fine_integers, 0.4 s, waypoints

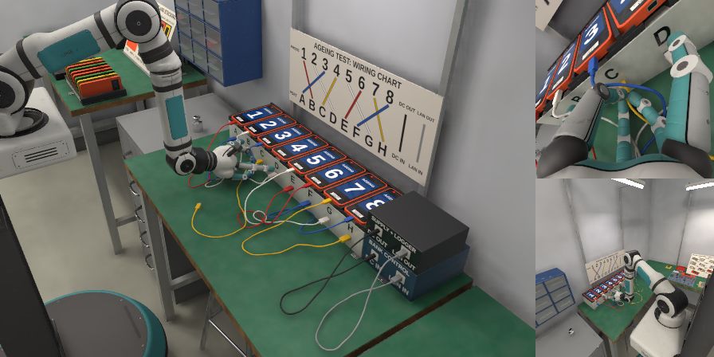R 659 -113 40, 93 3 -37, -37 3 -93, 3, tips 0 -6 143, 89 -29 145, 9 8 145, -8 8 145, -88 -28 146. Base. Camera 35 -1236 861, 43 71 -57, 85 -52 -1
65853,-11293,4048,-14650,14783,-9613,299,0,-556,14288,8865,-2870,14511,861,800,14472,-810,771,14487,-8847,-2836,14561,0,0,0

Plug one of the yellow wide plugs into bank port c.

66287,-11280,4215,-14590,14712,-9669,0,0,-627,14268,8871,-2885,14531,464,665,14314,-417,577,14278,-8853,-2859,14557,7,1,0
